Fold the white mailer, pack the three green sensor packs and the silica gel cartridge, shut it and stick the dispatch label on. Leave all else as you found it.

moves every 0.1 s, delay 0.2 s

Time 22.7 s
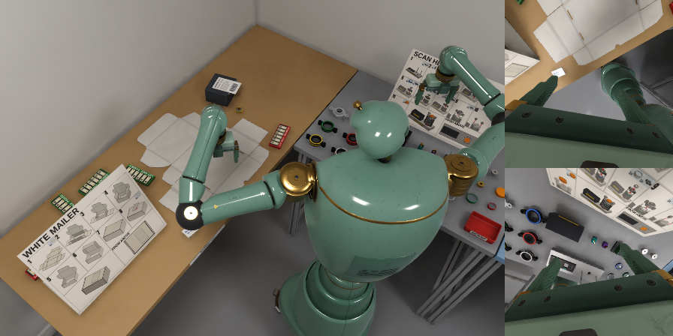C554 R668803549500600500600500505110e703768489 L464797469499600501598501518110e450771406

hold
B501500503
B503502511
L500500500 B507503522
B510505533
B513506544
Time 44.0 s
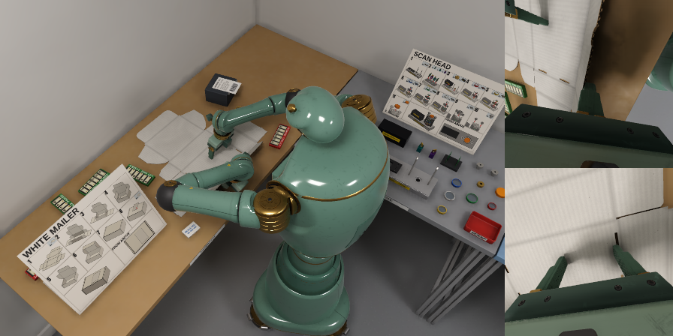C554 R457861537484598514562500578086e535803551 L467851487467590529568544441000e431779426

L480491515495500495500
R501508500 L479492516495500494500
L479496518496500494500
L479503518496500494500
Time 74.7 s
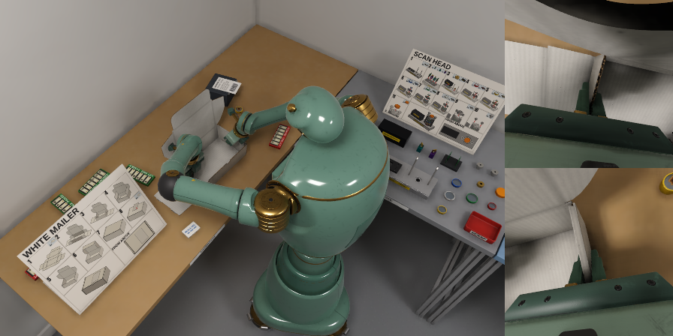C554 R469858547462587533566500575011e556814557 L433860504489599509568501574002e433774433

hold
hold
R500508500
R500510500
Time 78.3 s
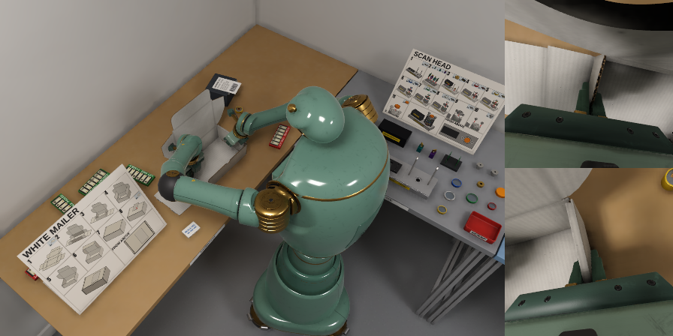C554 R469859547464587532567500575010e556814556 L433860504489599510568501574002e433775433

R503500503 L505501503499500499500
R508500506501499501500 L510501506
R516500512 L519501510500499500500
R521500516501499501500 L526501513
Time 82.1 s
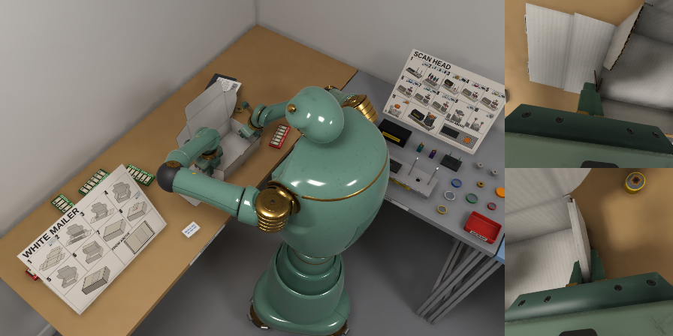C554 R483858557463587531564500577009e572811564 L455850502497600502565500576000e435766439

L526499514
L529499508
L525500503
L518500499
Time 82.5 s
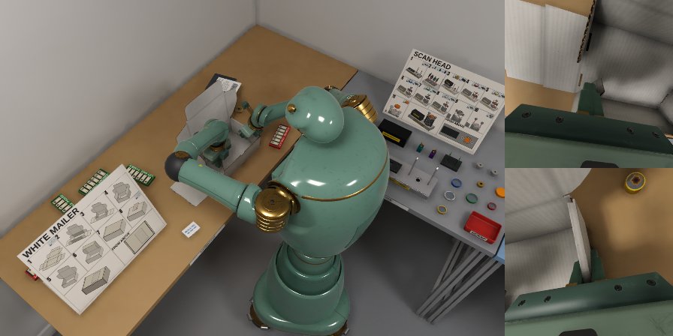C554 R483858557462587531564500577009e572811564 L464850509496600503565500576000e440766447

L510500498
L501500500
L488500502
L476500501
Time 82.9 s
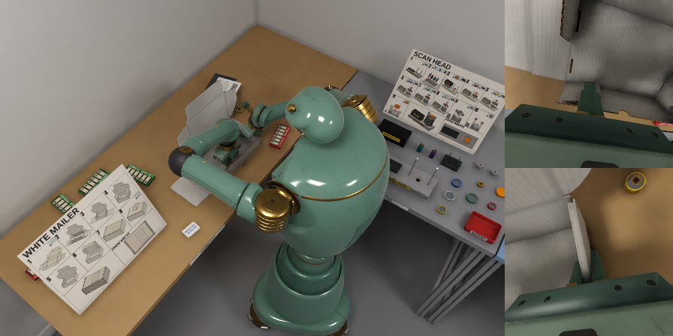C554 R483858557462587531564500577009e572811564 L471850509496600503565500576000e441765449

L469500495
L468500487
L473500478
L477501473
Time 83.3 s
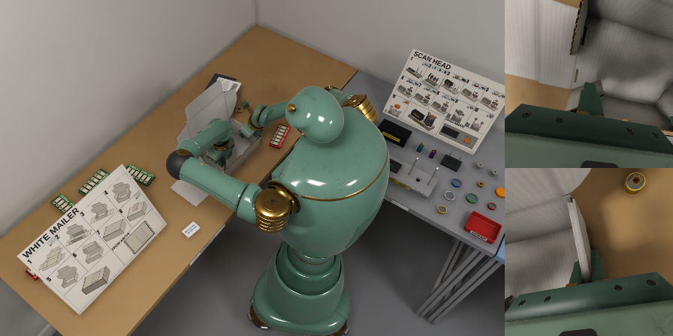C554 R483858557462587531564500577009e572811564 L461850508497600503565500576000e437766443

L473501472499500500500
L466502474497500500500
L459503472496500500500
L455505469
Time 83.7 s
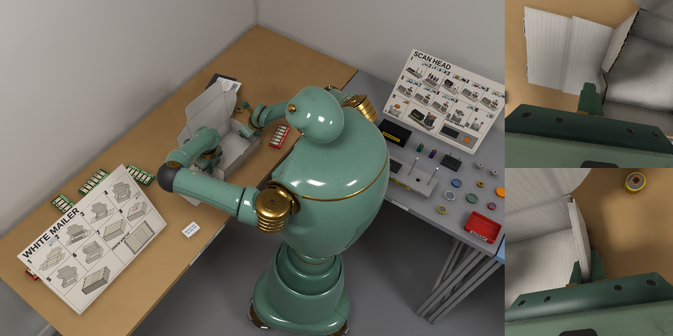C554 R483858557462587531564500577009e572811564 L449850498497600502565500576000e432766431

L457507464498499500500
L461510461498499500500
L469516464
L476521471
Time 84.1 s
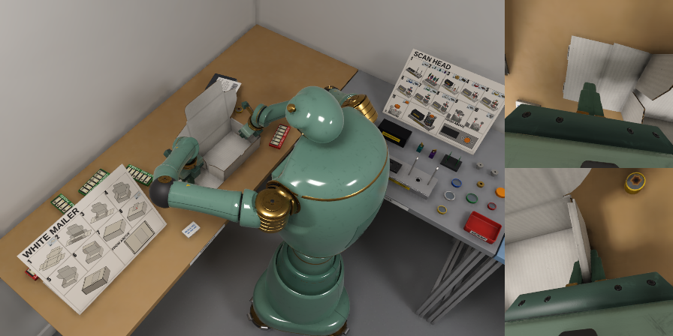C554 R483858557462587531564500577009e572811564 L431853484497600499564503577000e429768417

L487522484
L495518494
L500511500
hold
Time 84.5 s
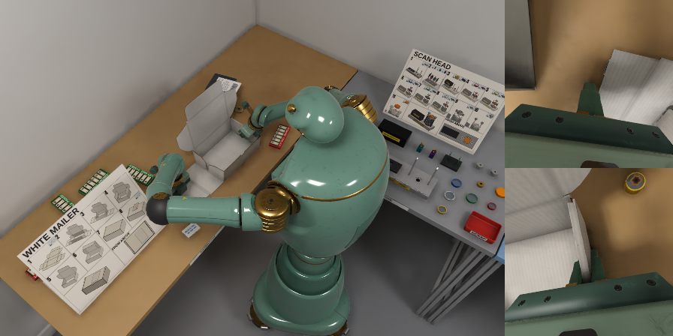C554 R483858557462587531564500577009e572811564 L423861475497600498564503577000e428773411

hold
L501501508500502500500
L501501515500503500500
L502501516
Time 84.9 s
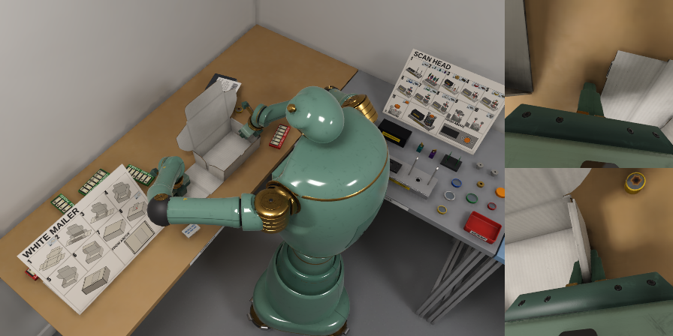C554 R483858557462587531564500577009e572811564 L423862475497600498564503576000e428773412

L503500512e501498510
L504497507504500497500e500497498
L503493505508500494500
R499506500 L504490506512500491500
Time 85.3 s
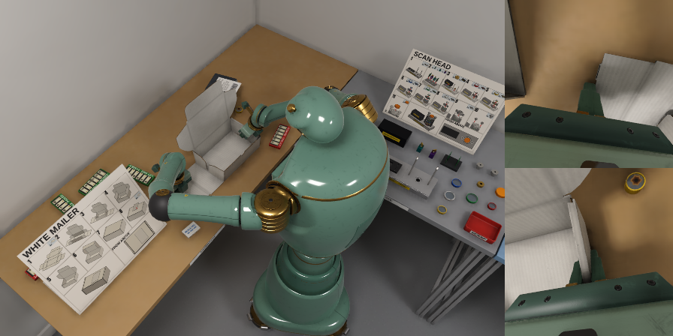C554 R483858557462587531564500577009e572811564 L424862479497600498566504575000e429773415

L505489506515500489500
L506488507516500487500
L508488509516500487500
L509488512515500488500
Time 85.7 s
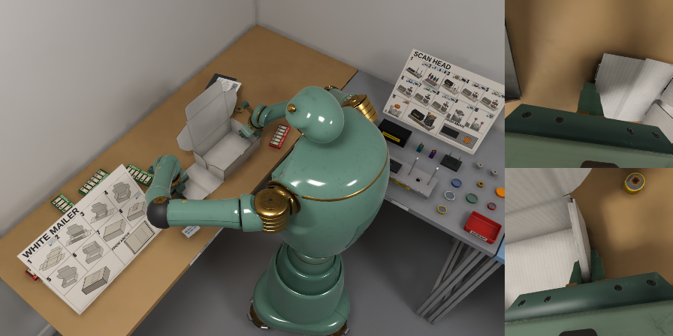C554 R483858557462587532564499577009e573811564 L424858480510598514565482574000e428775405

L511489514513500490500
L513491517512500490500
L516494519511500490500
L514499518510500491500
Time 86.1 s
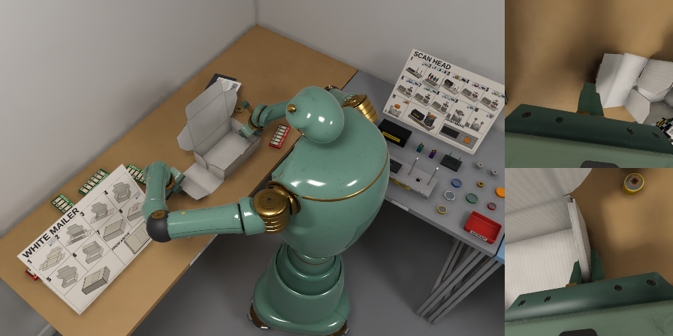C554 R484858557463587532564499577009e573811564 L427853483525591532561459568000e429778399

L512503516509500493500
L511506513508500494500
L509506511506500496514
L508502511505499498509
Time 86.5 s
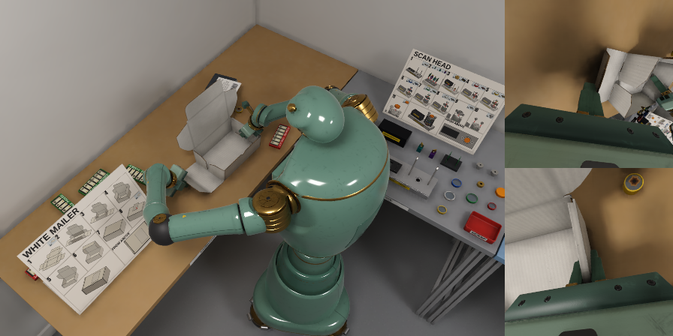C554 R484858557463587532564499577009e573811564 L433853490536583543555444562000e430783399

L509497513504499500515
L505489512505497501500
L504485512506497500519
L505485513507496500500
